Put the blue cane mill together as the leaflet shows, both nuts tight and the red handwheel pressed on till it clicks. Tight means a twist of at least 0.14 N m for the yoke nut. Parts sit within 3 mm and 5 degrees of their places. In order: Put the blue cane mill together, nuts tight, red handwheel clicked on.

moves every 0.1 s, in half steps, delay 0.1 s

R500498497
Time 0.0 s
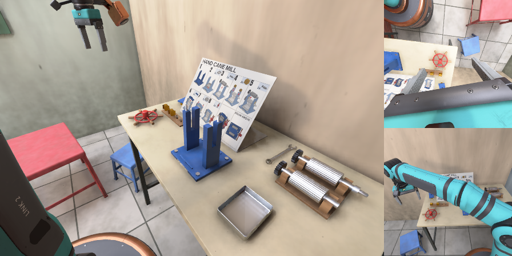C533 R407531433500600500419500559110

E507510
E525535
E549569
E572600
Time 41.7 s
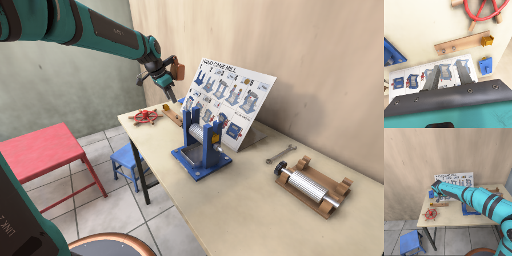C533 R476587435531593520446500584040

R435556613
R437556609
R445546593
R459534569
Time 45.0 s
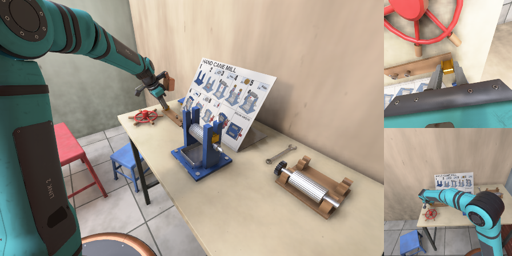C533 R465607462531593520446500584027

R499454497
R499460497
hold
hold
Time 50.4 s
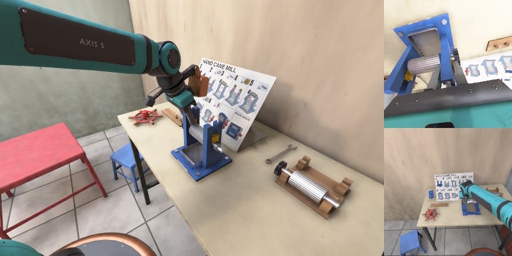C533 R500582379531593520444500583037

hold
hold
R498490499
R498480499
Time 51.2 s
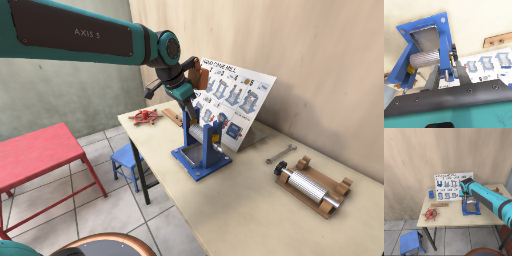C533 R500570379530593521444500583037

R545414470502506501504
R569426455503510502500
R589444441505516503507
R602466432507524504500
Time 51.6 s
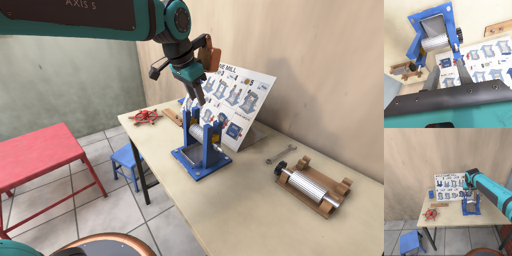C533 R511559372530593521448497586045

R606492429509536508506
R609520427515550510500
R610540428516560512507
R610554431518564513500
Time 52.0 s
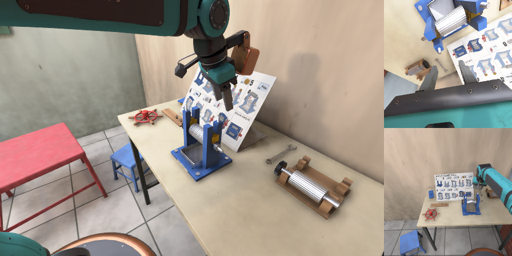C533 R530560360530593521474487596058

R608560432519566515505
R609566431520568515500
R606568430519570515500
R602570430519570515500
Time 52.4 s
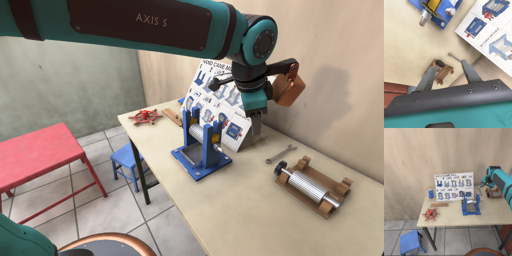C533 R552573346528594520522473594063

R600574430517568515503
R596578430517568514500
R595580431517568514500
R589578433517566513500
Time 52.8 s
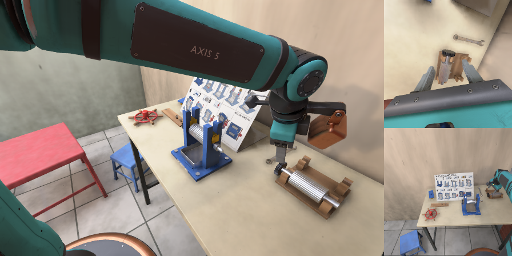C533 R570587334527594520561468573066

R576566444513556510500
R554548458510540507500
R530528475505524504500
R511512489502512501500
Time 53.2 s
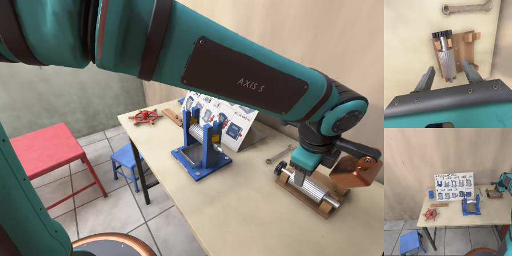C533 R580596327527595519577468554066

R502502497
hold
hold
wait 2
R497496501
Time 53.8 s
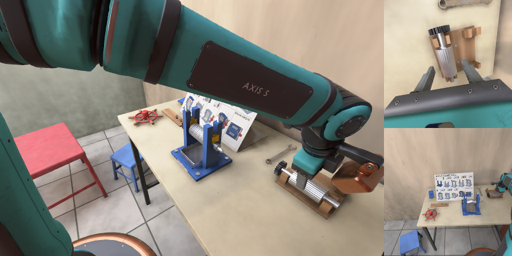C533 R580596327527595518578467554066

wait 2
R499506502
R499516504
R502532508502502501500
R502542511
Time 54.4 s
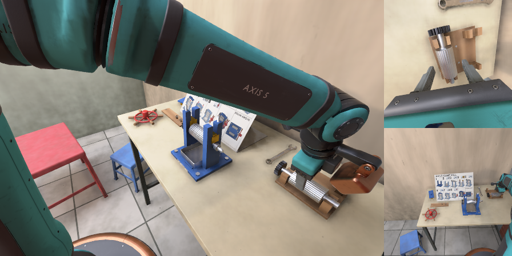C533 R580600328527595518578467553066

R505546511
R506542509
R506528506
R503516502
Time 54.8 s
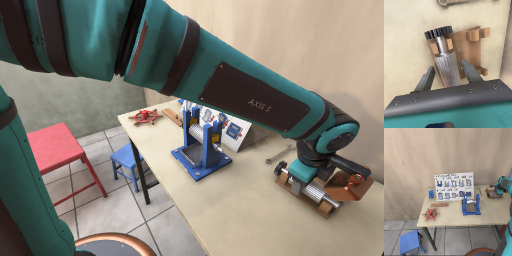C533 R582607329527595518579468553066

R502506501
hold
hold
R497498501500500500460
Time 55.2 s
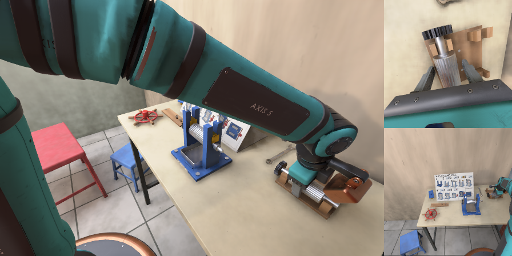C533 R582608329527595518579468553066

R497498501500500500460
R497498501500500500460
R498496499500500500460
R498494499500500500490
R498486499501500498490
R498474499501500498490
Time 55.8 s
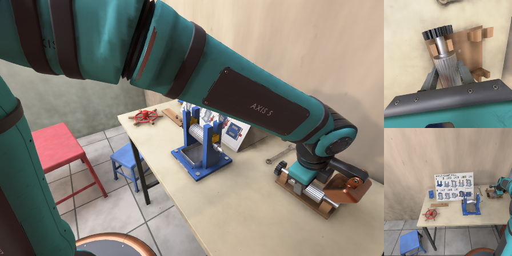C533 R582608329526595518579468553045

R498452499
R497432501
R497434501
R496440499
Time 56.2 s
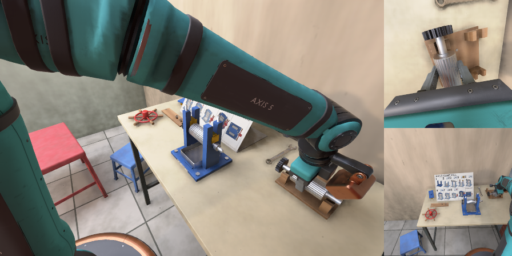C533 R582602329527595519579468553045

R497460498
hold
hold
hold
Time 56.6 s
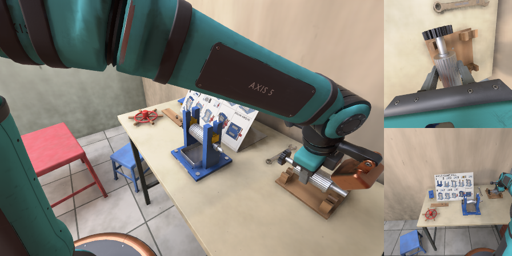C533 R582597329527595519579468553045

R486478507
R468466515
R441442530
R418426544
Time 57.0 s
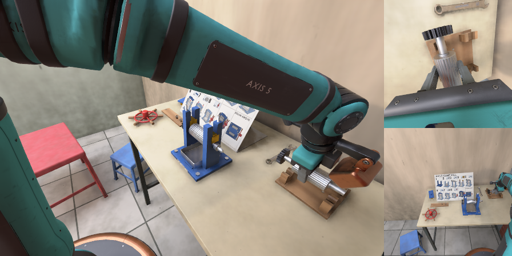C533 R578593332527595519579468552045

R402410553
R395406557
R393406559
R392406560
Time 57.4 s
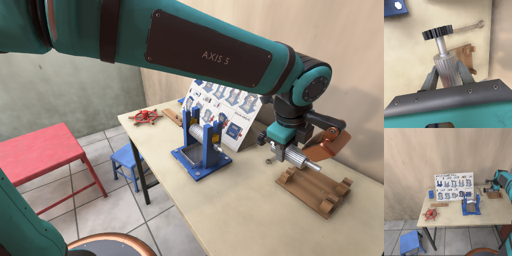C533 R560579342527595518579467553045

R392404560
R392404560
R391406559
R391412559
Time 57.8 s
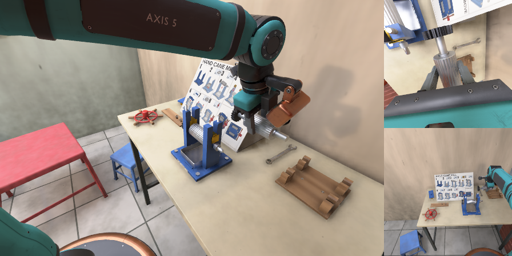C533 R541564353527595518579467552045

R386434559
R382460558
R381496555
R386524552
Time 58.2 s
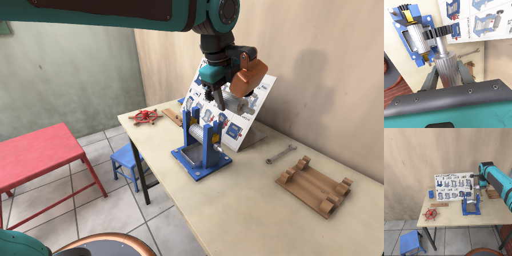C533 R523556362527595518579467552045

R415550542
R445560528
R477544513
R491518503
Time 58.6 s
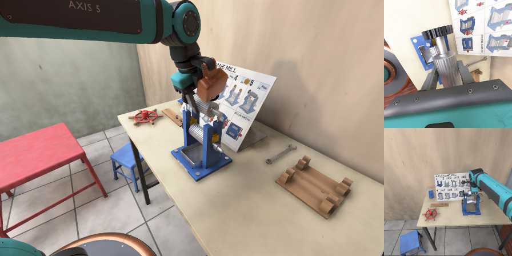C533 R509566370527594518579467553045

hold
hold
hold
R498492499
R498494499
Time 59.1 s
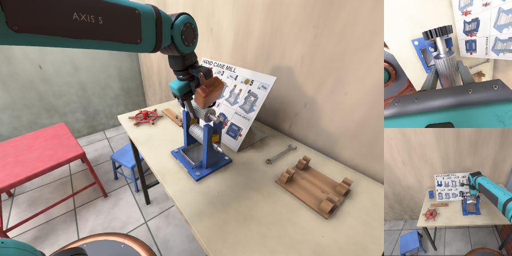C533 R508568370527595519579467553045

R497500501
R497504501
R496510499
R497514498
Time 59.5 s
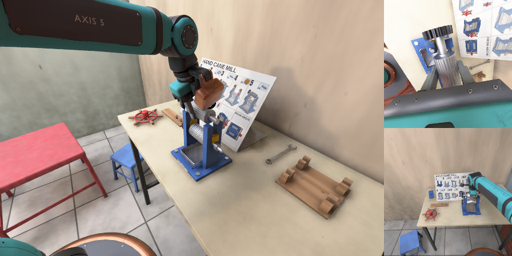C533 R508570370527595518579468553045

R497520498
R498522499
R498522499
R497518498
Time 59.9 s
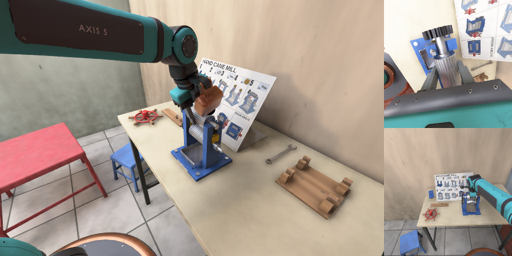C533 R508576370527595518579468553045

R497510498
R497504498
hold
hold
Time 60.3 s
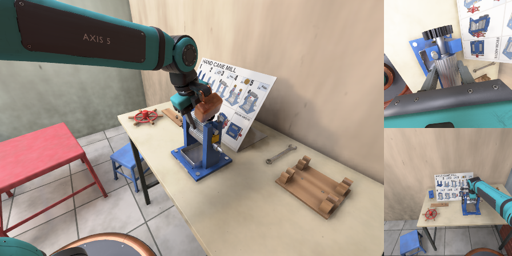C533 R508579370527594519579467552045

R499496497
hold
R501496496
hold
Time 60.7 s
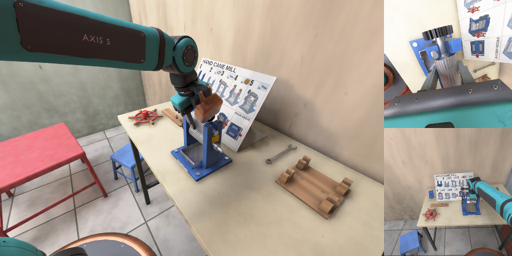C533 R508579370526595519579467552045

hold
hold
R499492497
R498488499
R498484499
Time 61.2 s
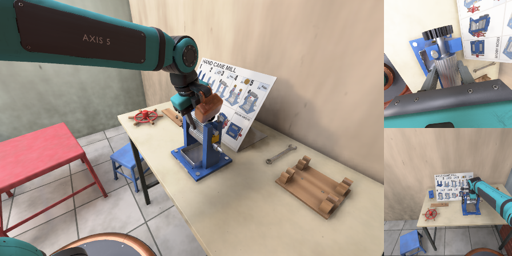C533 R508579370527595518579468553045

R498480499
hold
hold
hold
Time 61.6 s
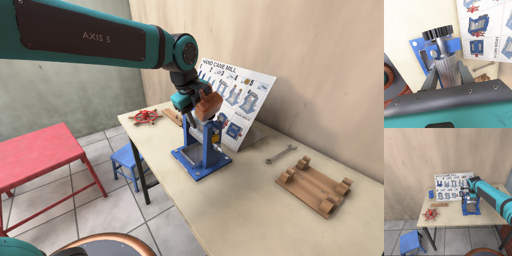C533 R509578370527595518579468553045

R497492498499500497500
R497494498
R497498498
R498500499
R498498499500500500500
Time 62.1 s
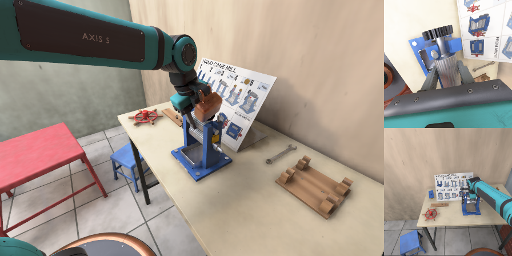C533 R508579370528594518578467553045

hold
hold
hold
R498500499500500500519
hold
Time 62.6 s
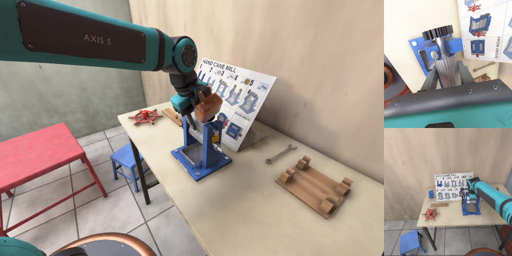C533 R509579370528595518578467553045

hold
hold
R498498499
R498484499
R497466501
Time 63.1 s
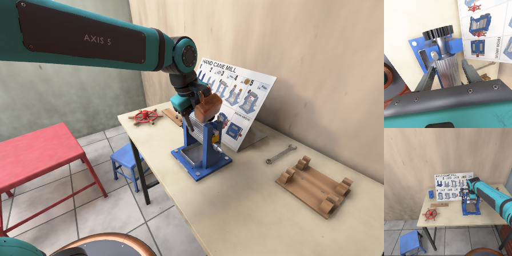C533 R508579370527595518578467553064

R496438507496498499500
R488420518487496498500
R478412543475492497500
R466420569465488497500
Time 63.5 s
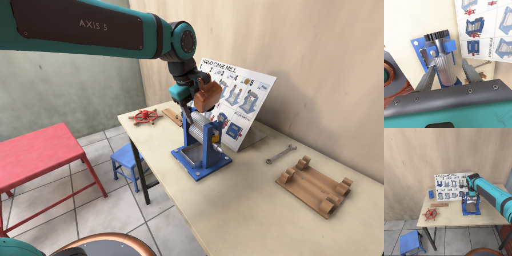C533 R507566373528595512577470557064

R461444596466488499500
R462466613473490499503
R465488625483494499500
R467498631490496499504
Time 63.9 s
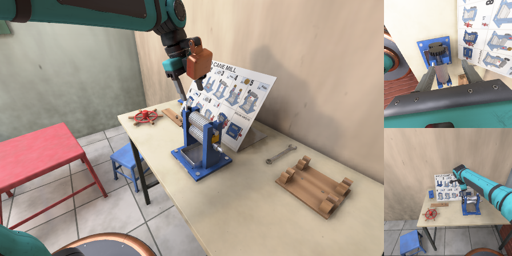C533 R500558392529596496573481566064

R470508635
R473512633496498502505
R477520631496498502500
R480526629494498500500
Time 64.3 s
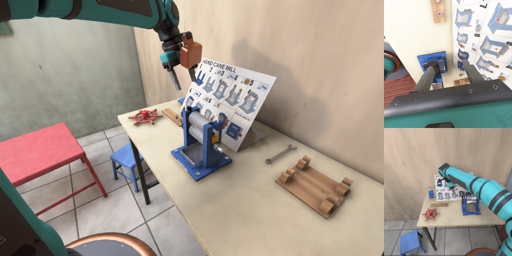C533 R495561417529595492572483568069

R486534629494496500500
R488540626493496502500
R495548623493496502500
R499554622492496500500
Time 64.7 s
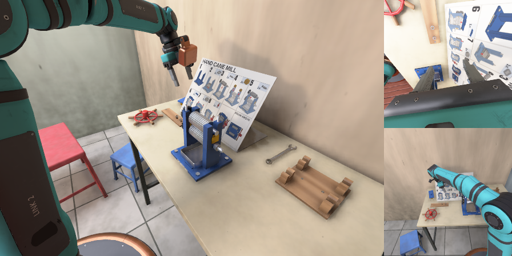C533 R493568440529595488571487570069

R501558619492496500500
R503562619490496501500
R503564617490496501500
R505564617490496501500
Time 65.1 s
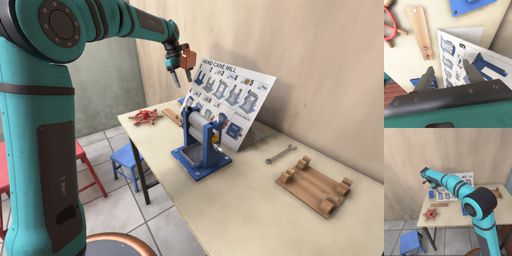C533 R493577459529594484569491572069

R504564618490496498500
R507578620489496503500
R509574615489496502500
R504554602491496502500
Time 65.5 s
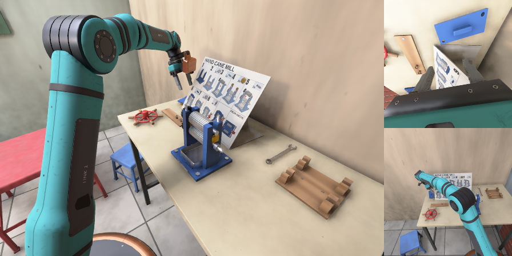C533 R494591484529593477567497574069

R501538578
R500526554496498501500
R501512526
hold
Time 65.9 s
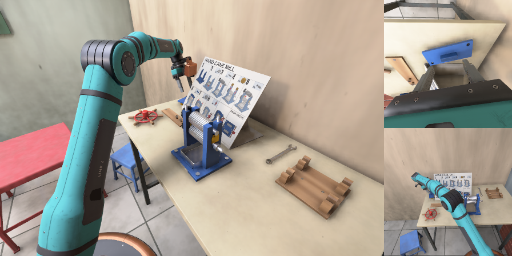C533 R494597495529592474566500575069

hold
hold
hold
hold
R503496497
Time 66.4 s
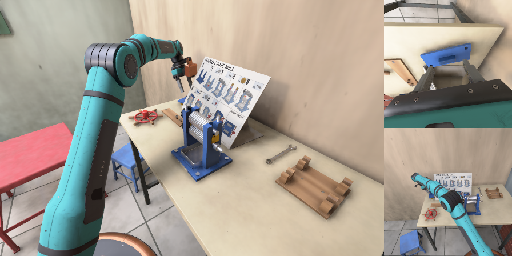C533 R495598496529592474566500575069

hold
hold
hold
R500506494
R502516490
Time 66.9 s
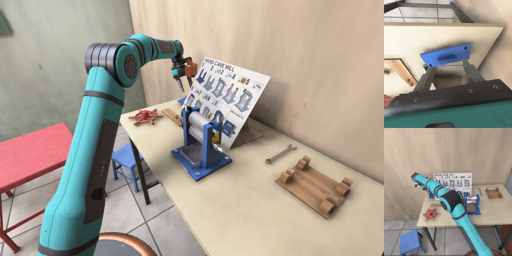C533 R495599496529592474566500575069

R505528488
R508534485
R509536486
R509530486
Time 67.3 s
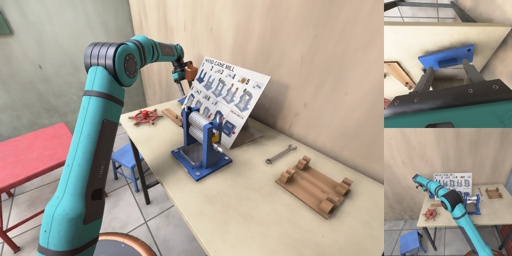C533 R496605494529592474566500575069

R508520491
R505510493
R502504496
hold
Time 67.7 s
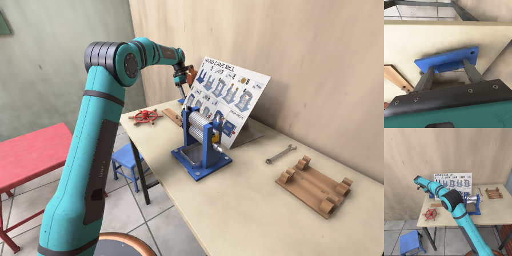C533 R497608493529592474566500575069

hold
R501496499501500499460
R501496499501500499460
R500496497500500500460
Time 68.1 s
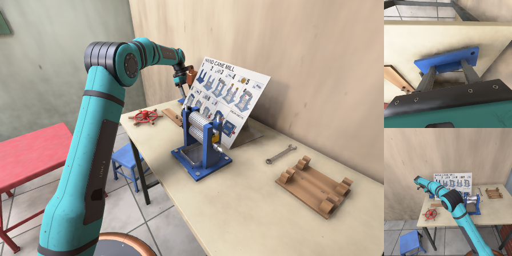C533 R497608493529592474566500575050

R500496497500500500490
R500492497500500500490
R500484497500500500490
R500468497
R500448497
R500442497
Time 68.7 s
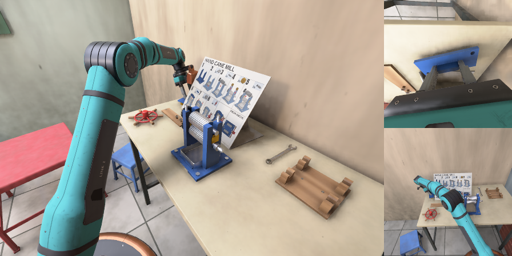C533 R497604493529592474566500575050

R499448499
R499464499
hold
hold
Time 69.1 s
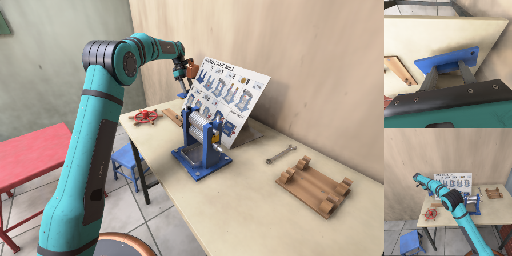C533 R497598493529592474566500575050

hold
R494484487500498500500
R483470472501496501500
R467446447501490502500
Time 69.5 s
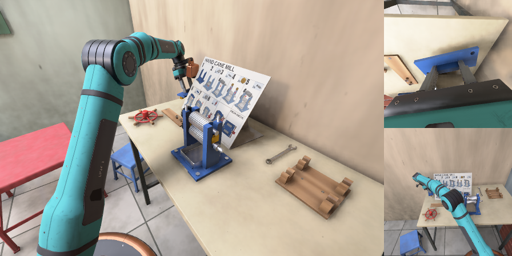C533 R495596490529592475565500576050

R453428424503486503500
R443416407501480504500
R442412398501480504500
R451416394501478504500
